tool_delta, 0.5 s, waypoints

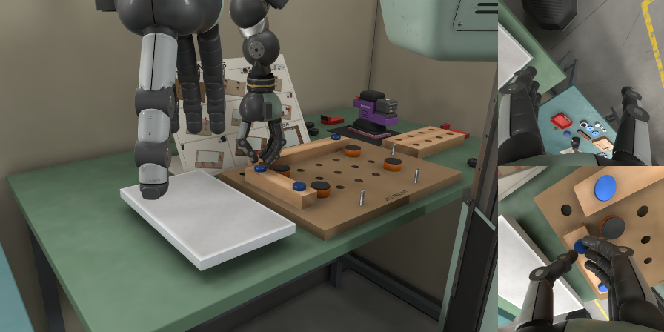R 26 317 893, 1 100 1, 96 -1 27, 9, tips 0 -14 145, 23 12 147, 0 13 147, -23 12 147. L -58 105 333, 1 100 0, -6 0 -100, 126, tips 0 76 145, 23 -74 147, 0 -74 147, -23 -74 147. Base. Camera 405, 0 36 93, 100 0 0

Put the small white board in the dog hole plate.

R499500509500500500496t500501500i500499500m500497499r500499500 L500500500 B500500500
